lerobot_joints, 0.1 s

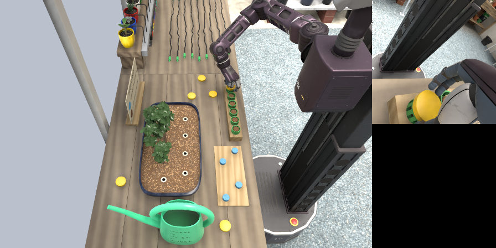R joints 75 71 -110 101 116 -71 -117, 309 -284 70, 0 0 -100, -70 71 0, 46, tips 13 10 105, 20 69 106, 5 69 105, -8 34 55, -18 33 49. Torso joints 721. Base. Camera 533 683 1060, 0 -60 -80, -100 1 -1
{"j1.pos": 75.2, "j2.pos": 70.8, "j3.pos": -109.6, "j4.pos": 101.3, "j5.pos": 115.9, "j6.pos": -70.6, "j7.pos": -117.0, "grip.pos": 57, "thumb_x.pos": 12.8, "thumb_y.pos": 9.8, "thumb_z.pos": 104.8, "index_x.pos": 19.7, "index_y.pos": 69.0, "index_z.pos": 105.8, "middle_x.pos": 5.3, "middle_y.pos": 68.5, "middle_z.pos": 105.4, "ring_x.pos": -8.0, "ring_y.pos": 34.2, "ring_z.pos": 55.2, "little_x.pos": -18.0, "little_y.pos": 33.1, "little_z.pos": 49.2, "t1.pos": 721.3, "forward.pos": 0.0, "left.pos": 0.0, "turn_left.pos": 0.0}

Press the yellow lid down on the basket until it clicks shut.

{"j1.pos": 76.4, "j2.pos": 71.9, "j3.pos": -108.9, "j4.pos": 102.9, "j5.pos": 115.9, "j6.pos": -72.0, "j7.pos": -115.9, "grip.pos": 36, "thumb_x.pos": 12.8, "thumb_y.pos": 21.5, "thumb_z.pos": 103.8, "index_x.pos": 19.7, "index_y.pos": 61.4, "index_z.pos": 105.3, "middle_x.pos": 5.3, "middle_y.pos": 59.9, "middle_z.pos": 104.9, "ring_x.pos": -8.0, "ring_y.pos": 34.2, "ring_z.pos": 54.7, "little_x.pos": -17.3, "little_y.pos": 32.9, "little_z.pos": 50.1, "t1.pos": 721.3, "forward.pos": 0.0, "left.pos": 0.1, "turn_left.pos": 0.0}
